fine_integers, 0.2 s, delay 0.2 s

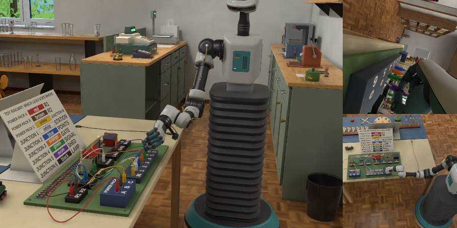R 678 -372 833, 52 -73 -45, 82 58 0, 0, tips 19 35 106, 19 56 108, 7 45 63, -10 43 56, -22 42 51. Base. Camera 2226 36 1416, -95 -18 -26, -19 98 2
67779,-37199,83322,9618,18505,-5900,35,1948,3499,10617,1862,5572,10767,663,4496,6260,-1013,4282,5574,-2210,4240,5072,0,0,0

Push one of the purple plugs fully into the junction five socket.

67420,-37245,82988,9620,18509,-5902,20,1979,4146,10312,2018,4779,10282,665,4499,6254,-1025,4297,5551,-2173,4247,5080,1,0,-1
